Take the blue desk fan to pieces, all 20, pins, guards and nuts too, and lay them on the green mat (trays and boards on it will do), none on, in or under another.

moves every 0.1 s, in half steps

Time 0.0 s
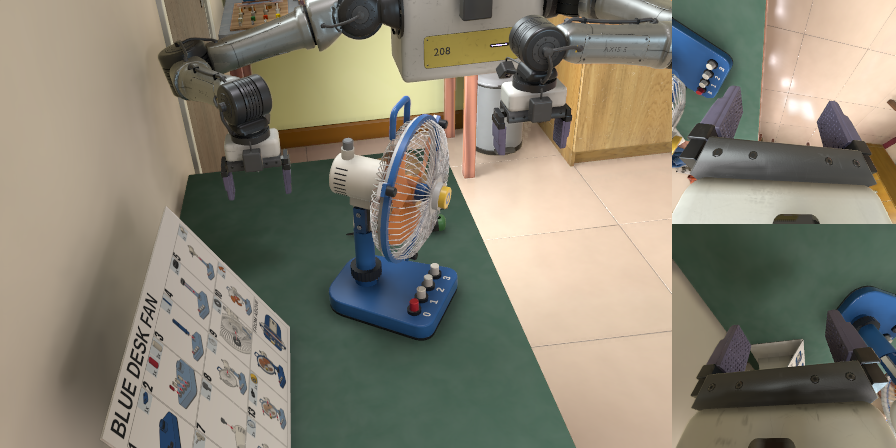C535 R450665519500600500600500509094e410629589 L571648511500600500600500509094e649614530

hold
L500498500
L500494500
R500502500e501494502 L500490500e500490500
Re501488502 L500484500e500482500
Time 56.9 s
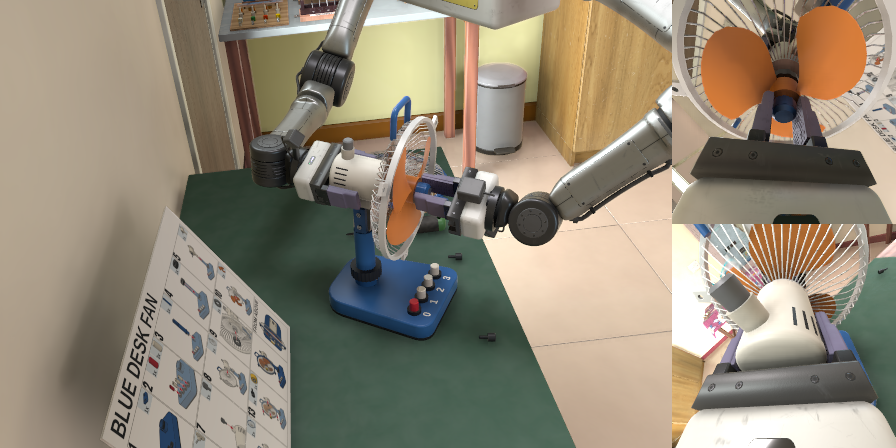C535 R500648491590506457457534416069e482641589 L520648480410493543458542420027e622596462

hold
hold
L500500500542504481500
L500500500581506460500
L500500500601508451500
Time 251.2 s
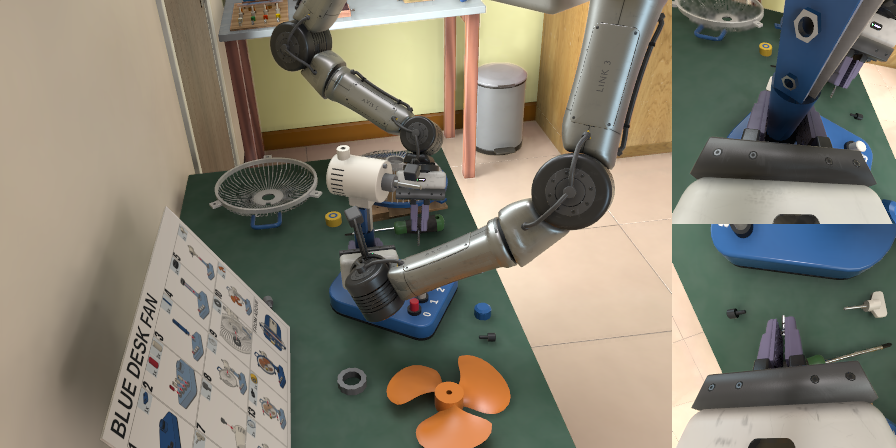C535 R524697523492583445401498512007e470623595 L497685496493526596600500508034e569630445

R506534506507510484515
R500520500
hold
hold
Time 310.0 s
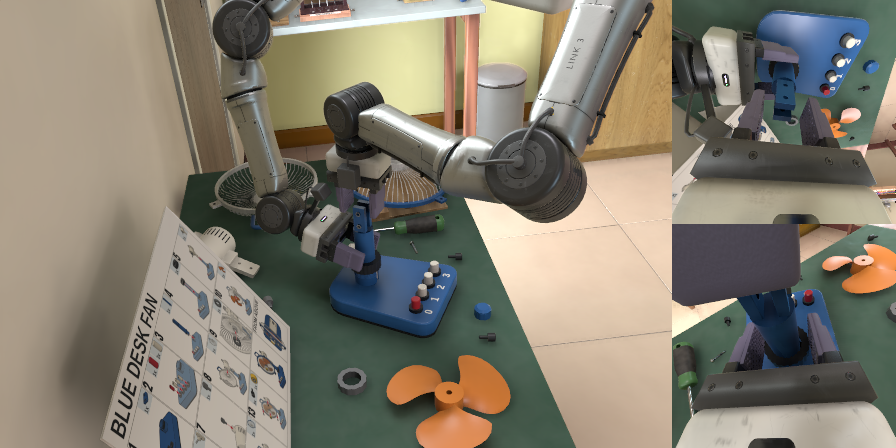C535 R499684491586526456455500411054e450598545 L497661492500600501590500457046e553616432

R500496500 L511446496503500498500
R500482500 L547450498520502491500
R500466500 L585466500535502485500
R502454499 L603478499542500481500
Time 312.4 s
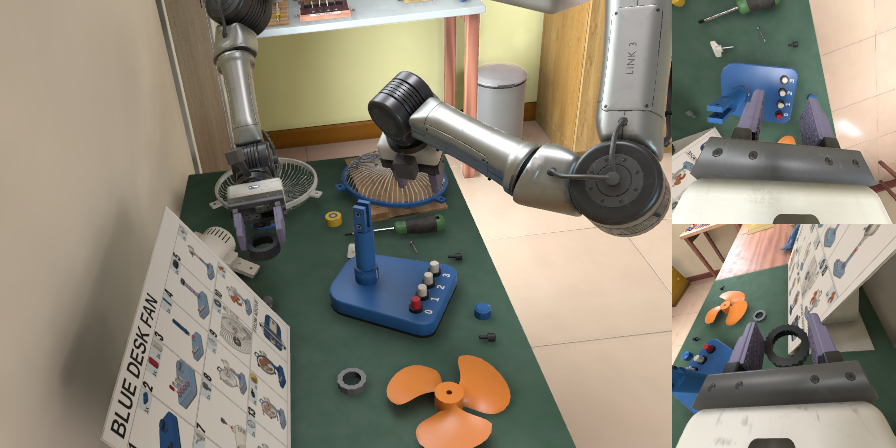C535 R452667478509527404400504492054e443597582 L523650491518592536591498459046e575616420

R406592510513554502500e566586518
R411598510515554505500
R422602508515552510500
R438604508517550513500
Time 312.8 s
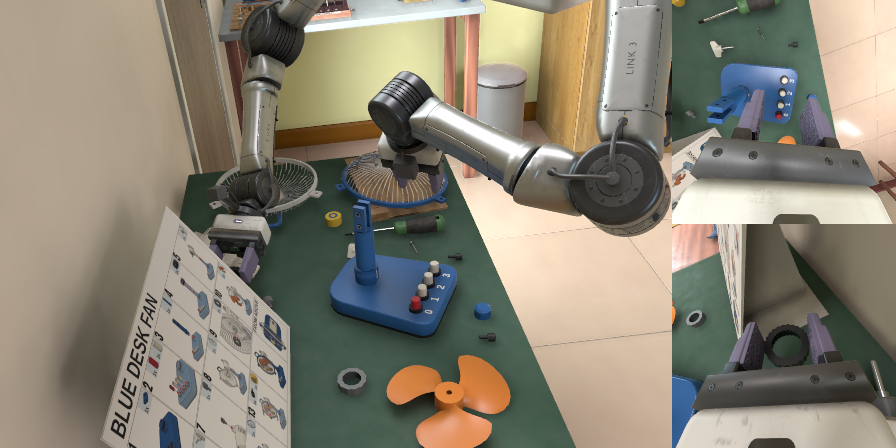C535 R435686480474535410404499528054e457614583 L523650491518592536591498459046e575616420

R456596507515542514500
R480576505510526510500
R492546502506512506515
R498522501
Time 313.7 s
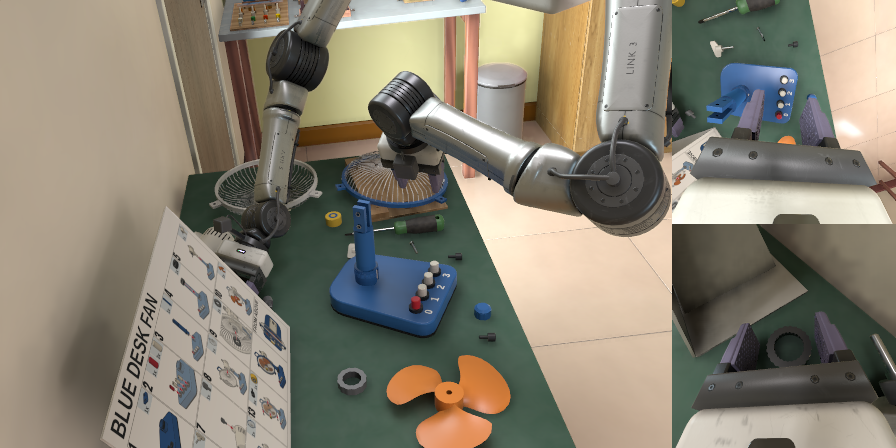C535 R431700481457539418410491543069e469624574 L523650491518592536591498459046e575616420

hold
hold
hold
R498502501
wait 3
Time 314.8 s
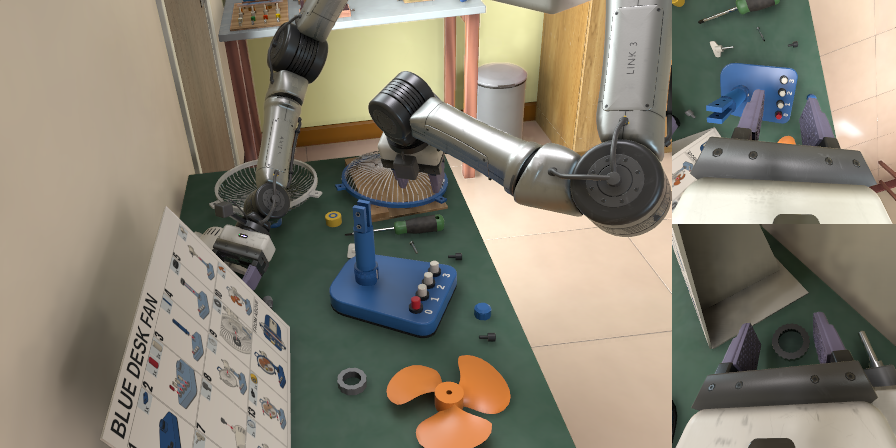C535 R434693485464542417407493537066e468623585 L523650491518592536591498459046e575616420

R564460535511458482500
R561472522506466487500e519502554
R559480515504472491500e542522545
R561480518501472490500e534514538
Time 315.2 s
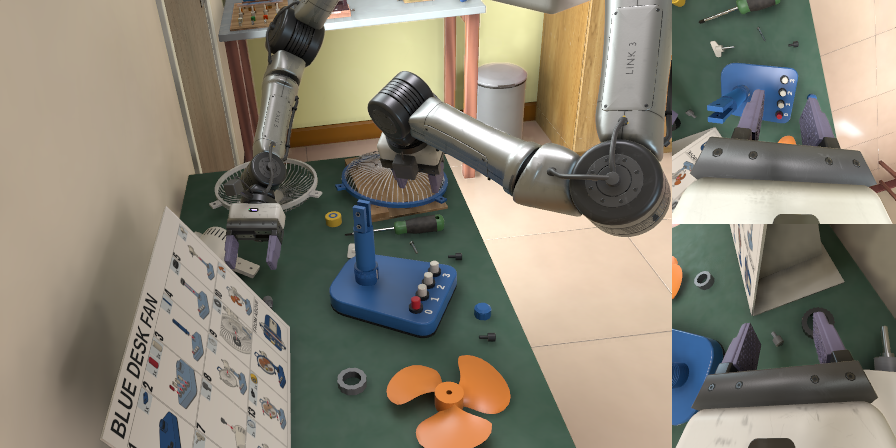C535 R447686491491550414401502511066e468620598 L523650491518592536591498459046e575616420

R575470519498464492500
R602462520494454490500
R622464524491448492500
R623464529485446495500
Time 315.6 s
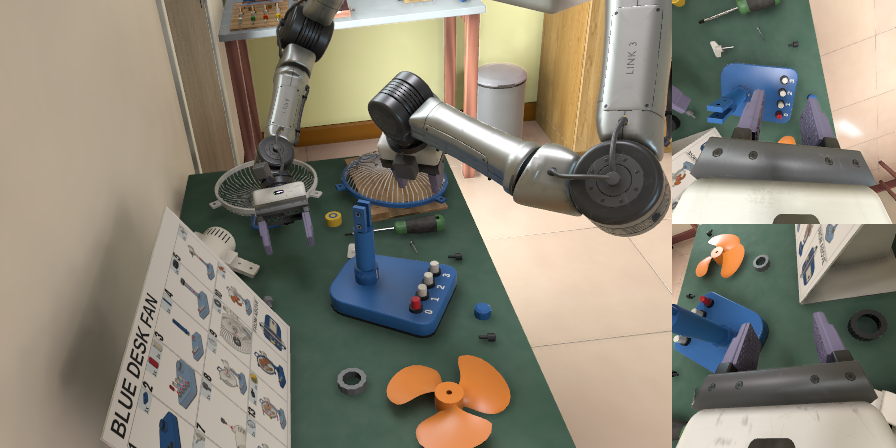C535 R467679495520547414402508481066e473621606 L523650491518592536591498459046e575616420

R611470533480444498500
R599478536476446502500
R577490522480460502500
R553502504489478502500
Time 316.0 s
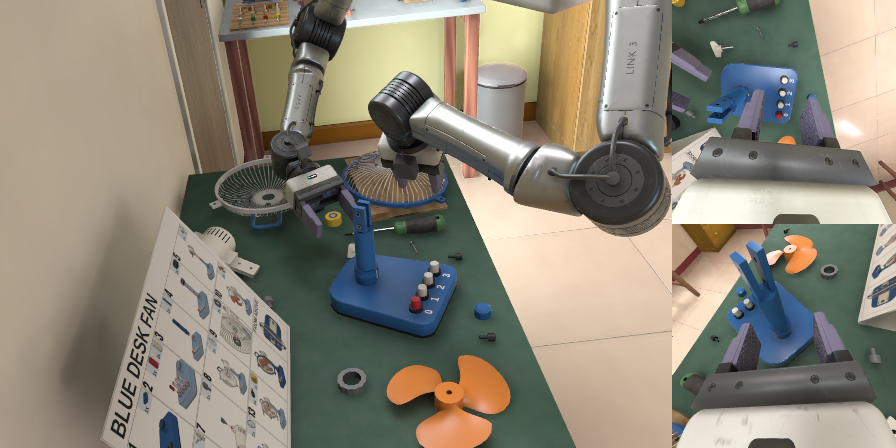C535 R487675502550535421415502447066e479623610 L523650491518592536591498459046e575616420

R527504494
R511502496498498501500
hold
hold
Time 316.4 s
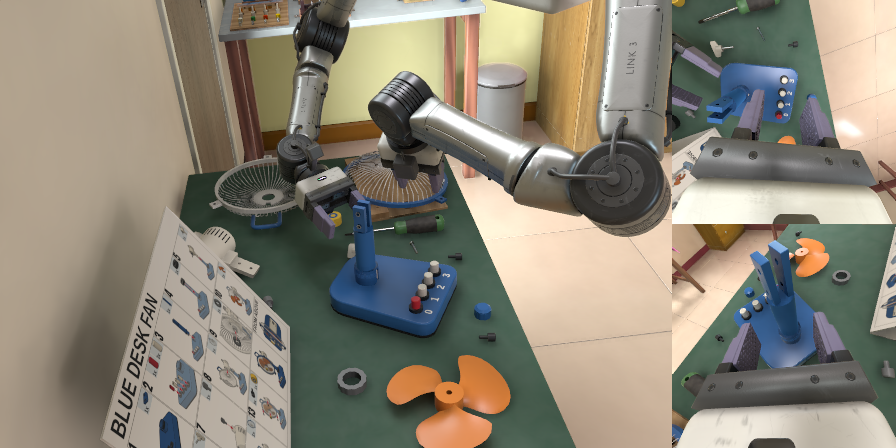C535 R491675501553534422417500444066e481624609 L523650491518592536591498459046e575616420

hold
hold
hold
R509508483502496499500
R521516467502492499500
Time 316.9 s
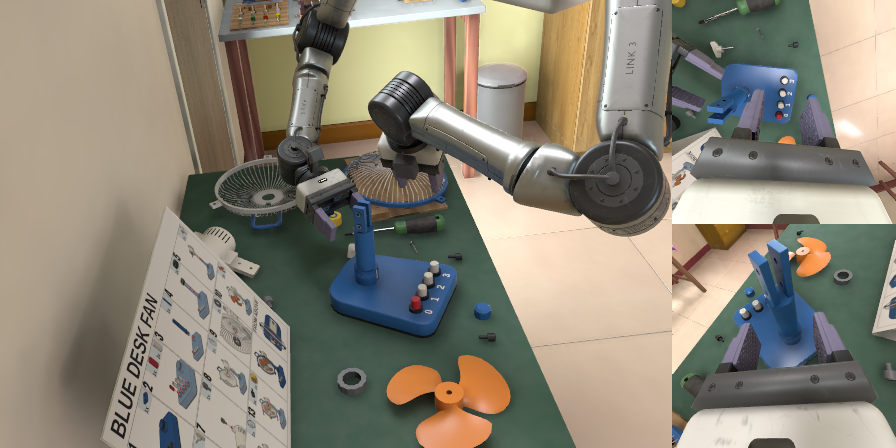C535 R491676500553534423418500443066e480625608 L523650491518592536591498459046e575616420

R530520455
R532520456500498500460
R527516466500500500460
R517512477500500500460
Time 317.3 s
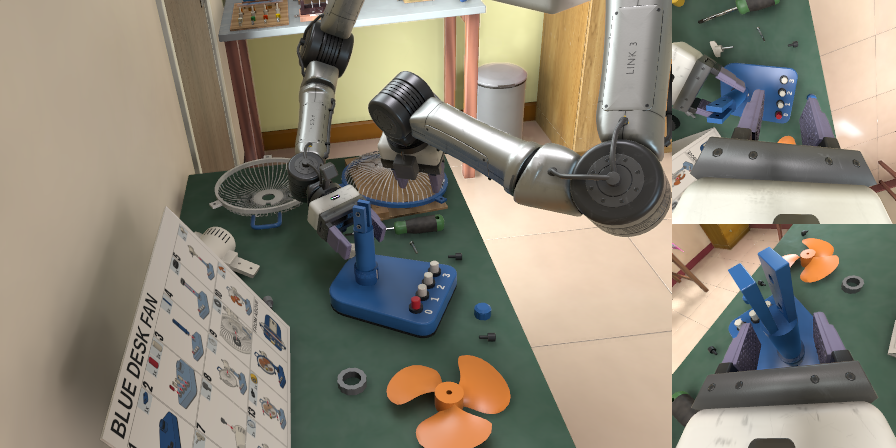C535 R498680491556534424419501441066e483629599 L523650491518592536591498459046e575616420

R507506489
R502502496500500500460
R500500500500500500460
R500500500500500500460
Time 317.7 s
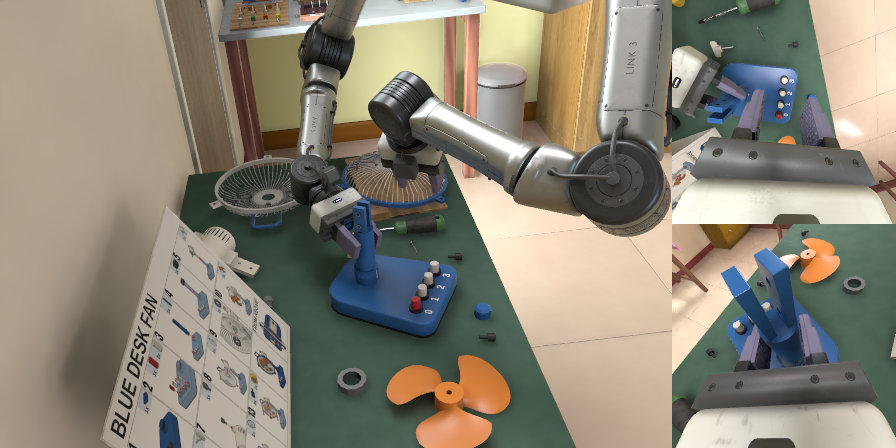C535 R498680490556534424419501441036e483629598 L523650491518592536591498459046e575616420

R500500500500500500464
hold
hold
R500490500
R500478500
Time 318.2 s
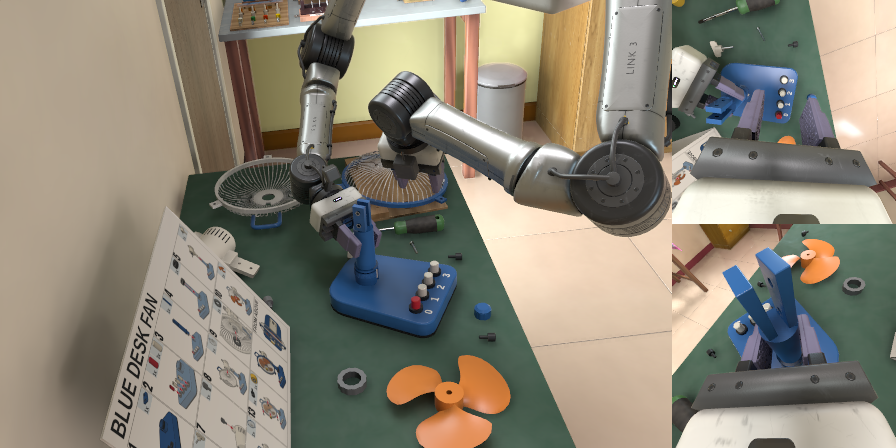C535 R498679490556534424419501441034e483629598 L523650491518592536591498459046e575616420

R500468500
R500464500
R498460501
R498456501
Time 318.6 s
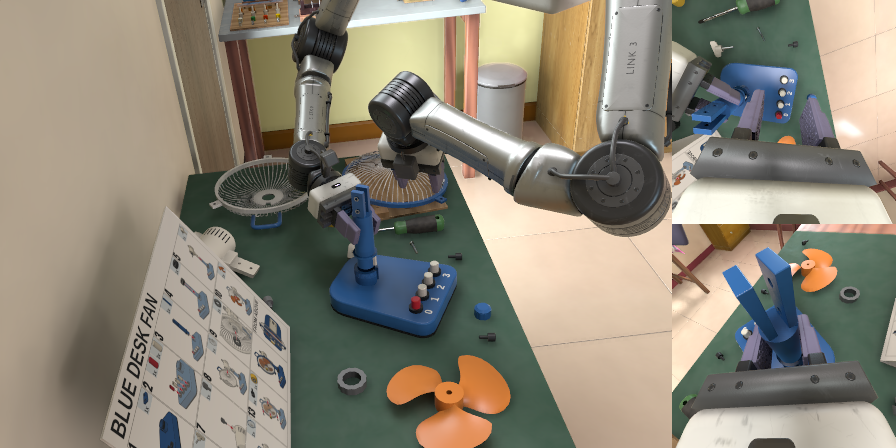C535 R498673490556534424419501441034e479627601 L523650491518592536591498459046e575616420

R498454501506498499500
R499458503517498497500
R495478507533496497500
R490502515548496495500
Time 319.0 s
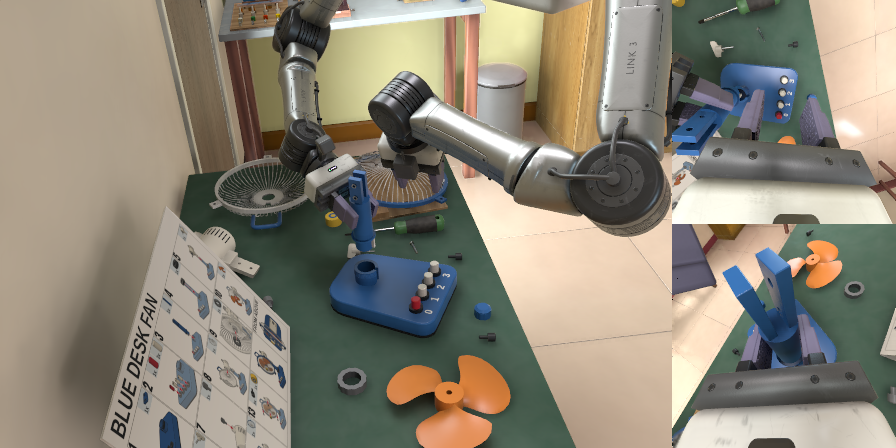C535 R498665491558545432421512440034e470621601 L523650491518592536591498459046e575616420

R479520524558500497500
R471528530564506498500
R462534538563512501500
R456540539563516505500
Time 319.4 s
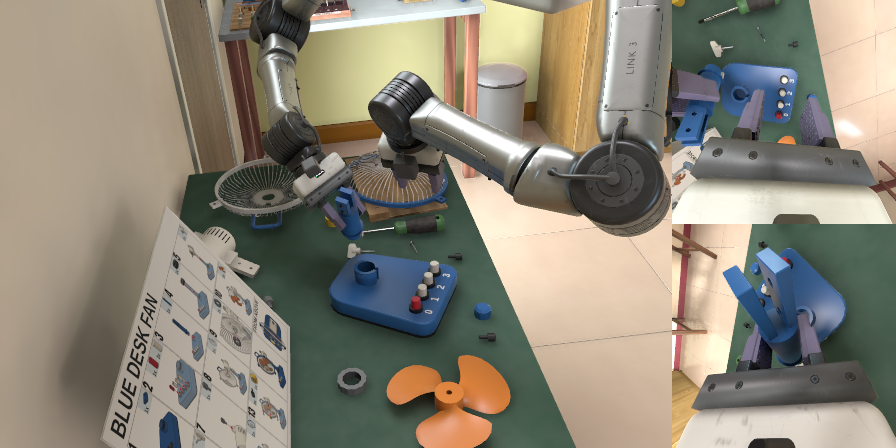C535 R491672498555570455418536456034e460614596 L523650491518592536591498459046e575616420

R449548543562522508500
R444550544561526509500
R441554546560530512500
R436558546559534515500
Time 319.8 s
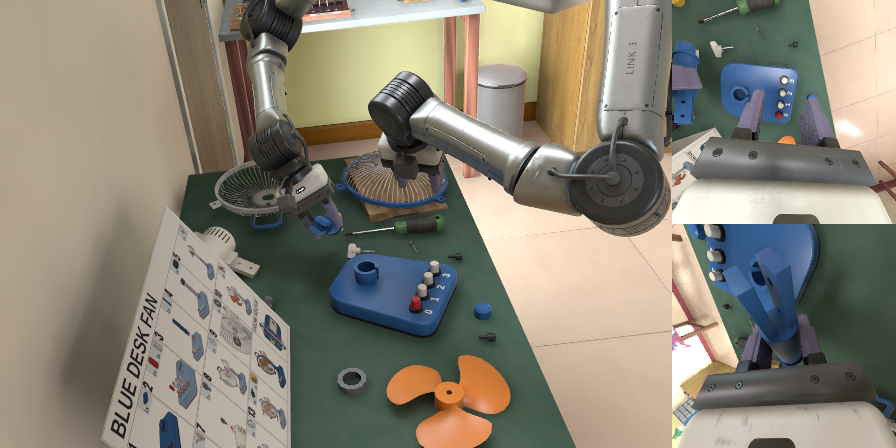C535 R481681506545586477411543486034e456611593 L523650491518592536591498459046e575616420

R435560544557538518500
R440560544555540519500
R445556541554542522500
R452552537552542523500
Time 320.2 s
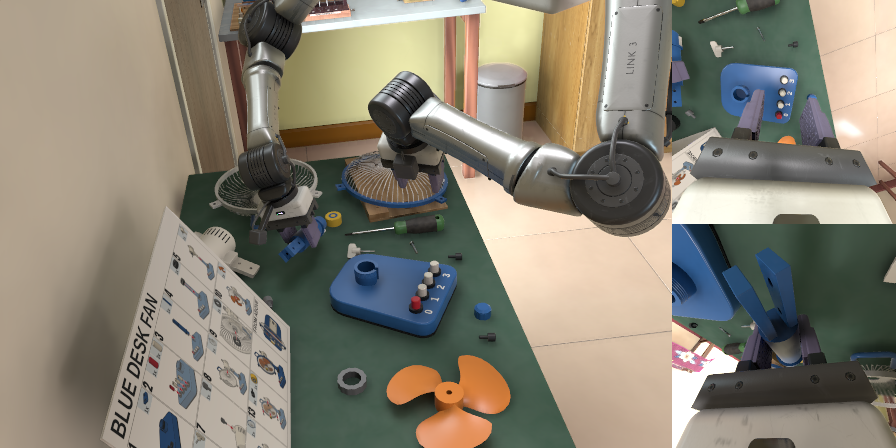C535 R468694515530595504408528527034e456612586 L523650491518592536591498459046e575616420

R463546528545540522500
R476540518537534520500
R489536509523520512500
R497532502509508504515
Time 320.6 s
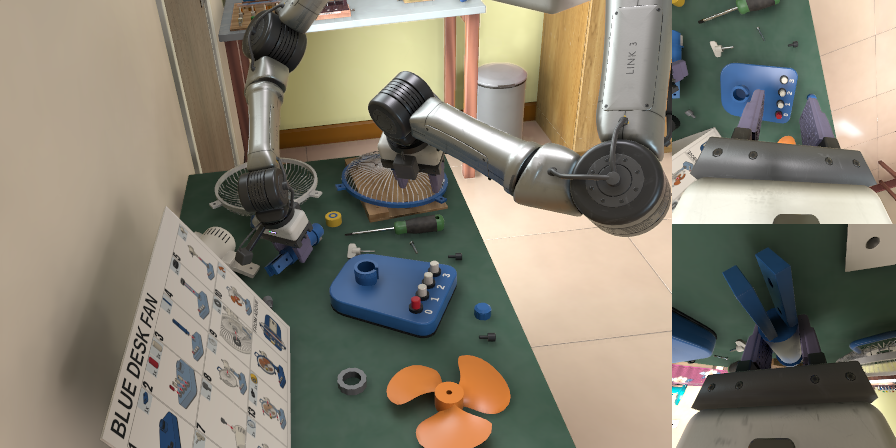C535 R463704520521595524416505553034e459616578 L523650491518592536591498459046e575616420

R500520500
hold
hold
hold
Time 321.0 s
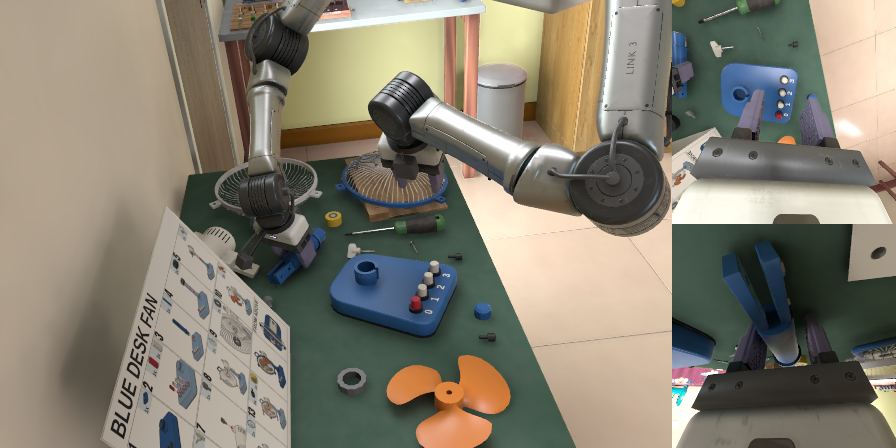C535 R463705520521595524416505554049e460617577 L523650491518592536591498459046e575616420

hold
hold
hold
hold
hold
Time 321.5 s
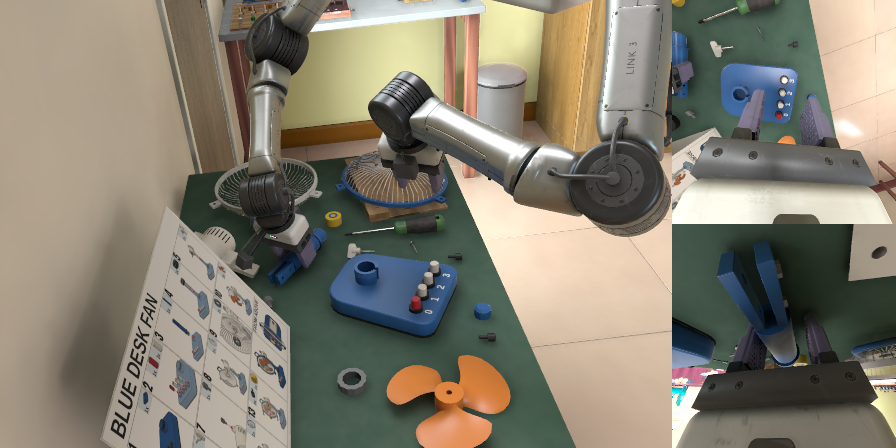C535 R463705520521595524416505554049e460617577 L523650491518592536591498459046e575616420

R500494500 L502504499500498500482
R496464498 L509532495498480501500
R498432492499506498521 L516564488498460504500
R512428481497532488500 L525586483498446504500
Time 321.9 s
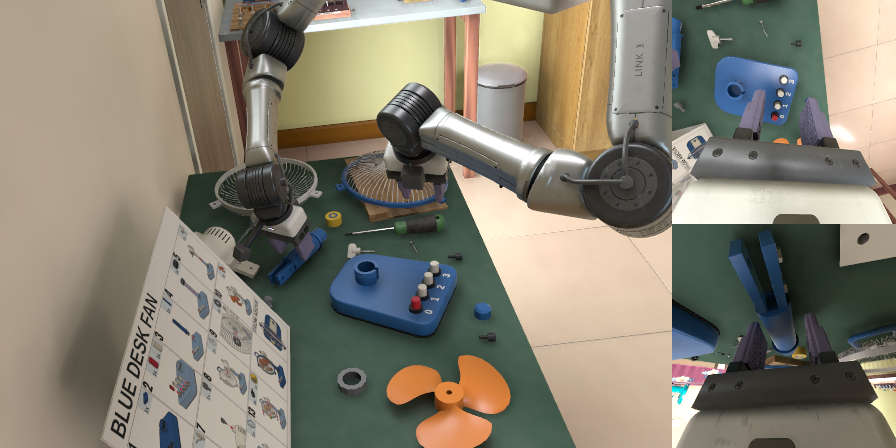C535 R462698519521595523416505555049e457614579 L524656490512592537596499472040e581617421

R535442468495562475500 L525592479499440503500
R559454454498580469500 L519580485498448501500
R575458446503586466500 L510556494498462501500
R585464440510588465500 L503528501498480501500
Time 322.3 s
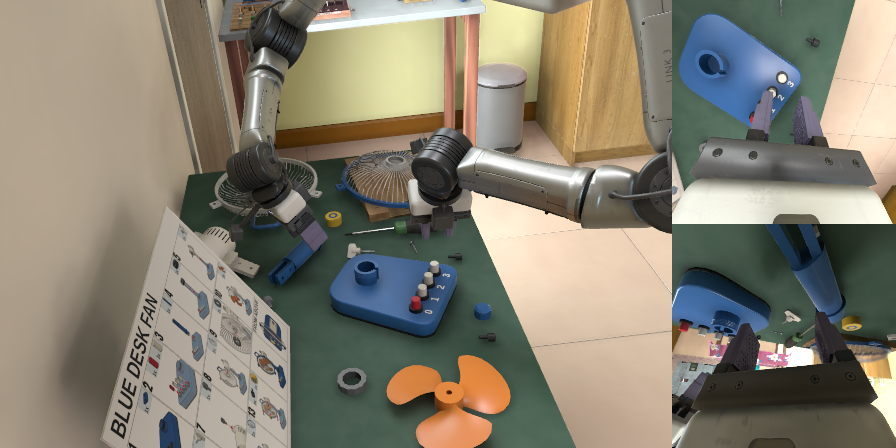C535 R471688512544590508449518584069e459616584 L528671487499593538600500505028e596621424

R590472437514588464500
R593482433520586463500 L500502500
R587490434522582466500
R565500449519564473500
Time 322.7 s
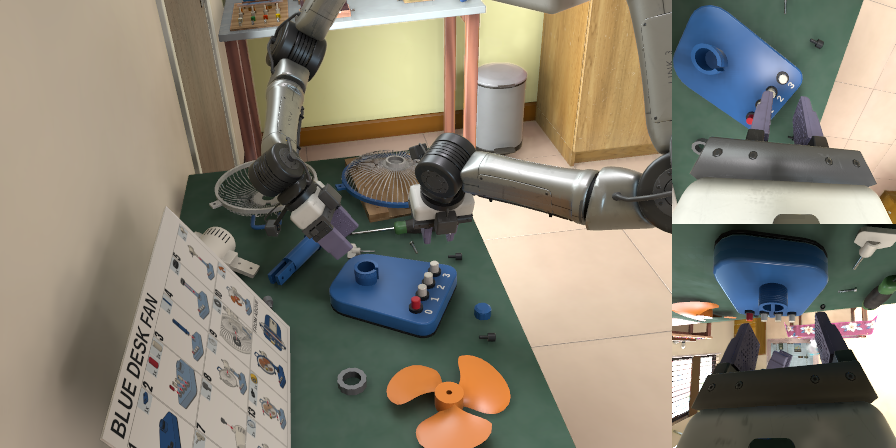C535 R492683497563575480520509597070e470624584 L528674487496593537599500511028e597621425

R541506467514544480500
R517506486508522491500
hold
hold
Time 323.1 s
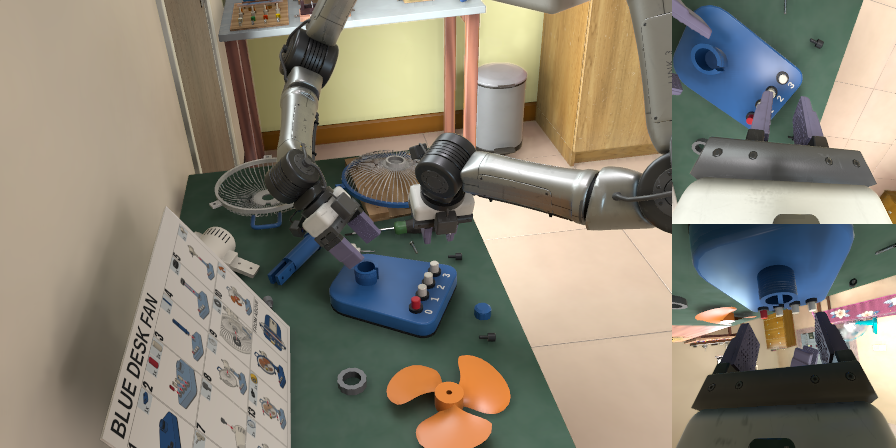C535 R497684492565571472540500592070e474627583 L528674487496593537599500510028e597621425

R498500501500500500500
hold
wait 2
R510510497 L500510504
R519520494 L499522510
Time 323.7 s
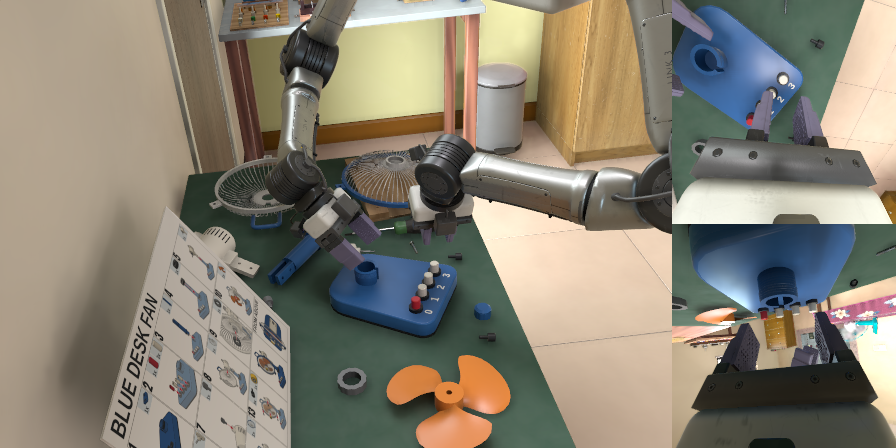C535 R497684492564571472540500591070e475627583 L528674488496593537599500510028e597622425

R526528490 L499532514
R530530488 L499536514
R530532488 L498534513
R531532487 L498530513
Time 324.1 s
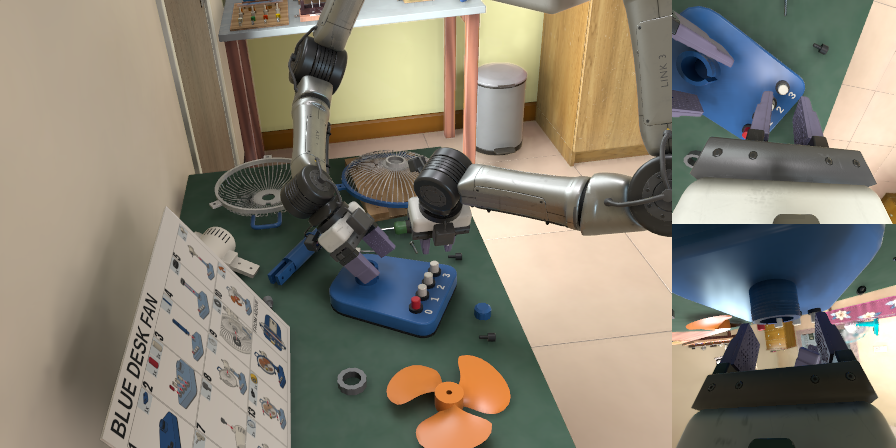C535 R504692489565571472540500592070e479630579 L528682491496593537599500510028e596624429

R527530487 L499522510
R524526489 L499514505
R515520494 L499508503
R509514495
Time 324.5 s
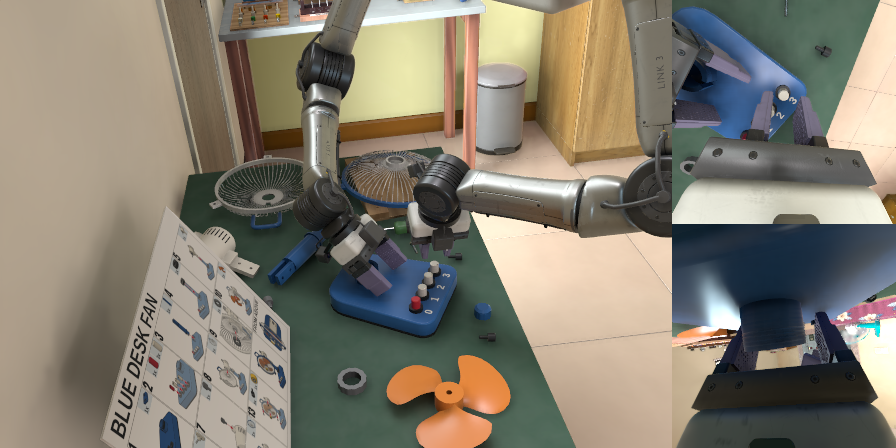C535 R508696487565571472540500592070e482632576 L527685492496593537599500510028e596625430

R502508499
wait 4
L501498497
hold
hold
hold
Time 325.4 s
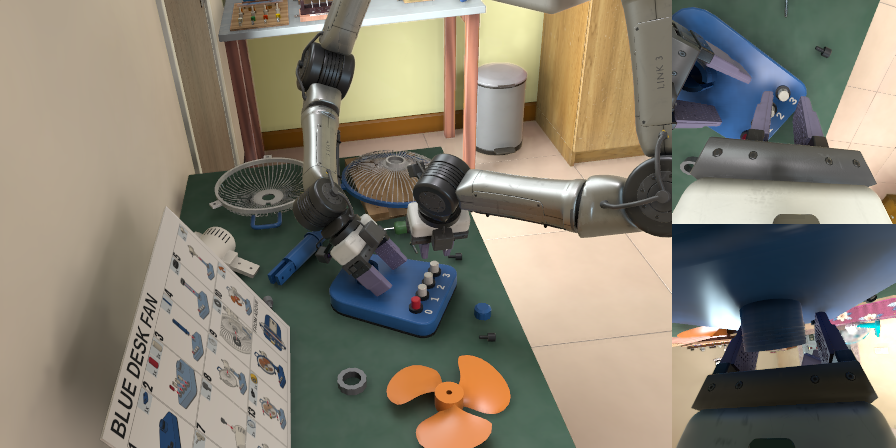C535 R508696487565571472540500592070e483632576 L527685492496593537599500510028e596625430

R502510499 L503516501
L503530505
R502512499 L503540512
R502514499 L501538513500500500472
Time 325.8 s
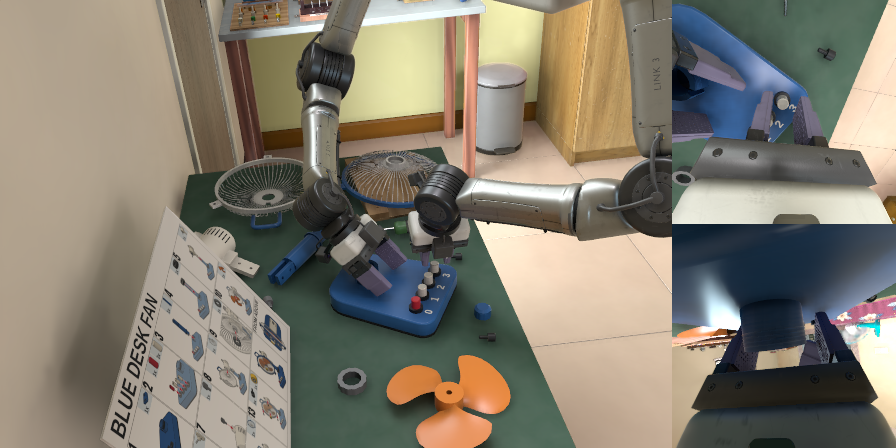C535 R508696487565571472540500592070e483632576 L528691494496593537599500510028e595627432

L500530512
L499520505
L501510502
hold
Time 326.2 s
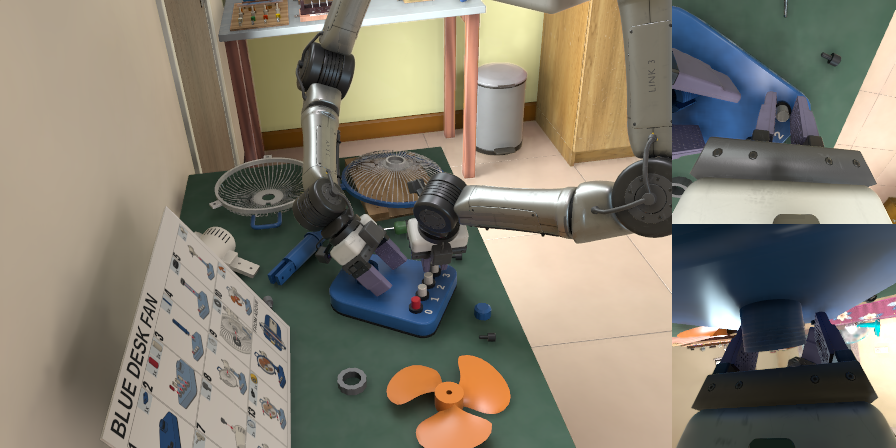C535 R508696487565571472540500592070e483632576 L527695495496593537599500510021e594628435

hold
hold
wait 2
L502488499
L502478499
